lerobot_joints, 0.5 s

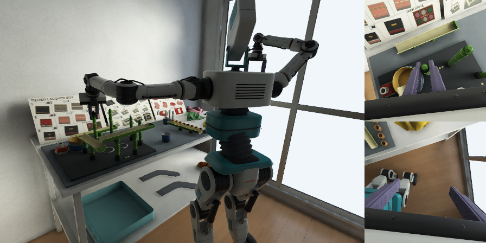R joints 6 133 27 107 -38 102 -149, 300 -323 1224, 0 0 -100, 0 -100 0, 128. L joints 99 102 -92 77 -85 67 -17, 395 717 987, 50 9 -86, 17 -98 0, 19. Torso joints 363. Base. Camera -771 600 1285, 90 -34 -28, -34 -94 3
{"right_j1.pos": 6.0, "right_j2.pos": 132.9, "right_j3.pos": 26.8, "right_j4.pos": 106.8, "right_j5.pos": -38.1, "right_j6.pos": 102.0, "right_j7.pos": -148.7, "right_grip.pos": 100, "left_j1.pos": 99.3, "left_j2.pos": 102.1, "left_j3.pos": -92.3, "left_j4.pos": 76.8, "left_j5.pos": -85.2, "left_j6.pos": 67.0, "left_j7.pos": -16.7, "left_grip.pos": 15, "t1.pos": 362.7, "forward.pos": 0.0, "left.pos": 0.0, "turn_left.pos": 0.0}

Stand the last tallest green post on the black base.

{"right_j1.pos": 5.9, "right_j2.pos": 132.9, "right_j3.pos": 26.9, "right_j4.pos": 106.8, "right_j5.pos": -38.1, "right_j6.pos": 102.0, "right_j7.pos": -148.8, "right_grip.pos": 100, "left_j1.pos": 99.2, "left_j2.pos": 102.1, "left_j3.pos": -92.3, "left_j4.pos": 76.9, "left_j5.pos": -85.1, "left_j6.pos": 66.8, "left_j7.pos": -16.8, "left_grip.pos": 26, "t1.pos": 362.6, "forward.pos": 0.0, "left.pos": 0.0, "turn_left.pos": 0.0}
